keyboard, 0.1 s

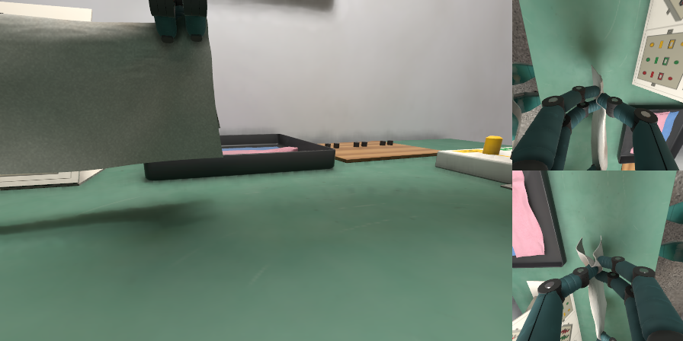R -62 -69 221, -2 100 8, 23 8 -97, 0, tips 0 -8 141, 12 7 143, -12 2 145. L -242 -66 174, -3 100 7, -24 -8 97, 0, tips 0 8 141, 12 -5 143, -12 -1 144. Base. Head -14 14. Camera 102, 0 25 97, 100 0 0

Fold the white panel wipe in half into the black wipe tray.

B 0 -14 0.0
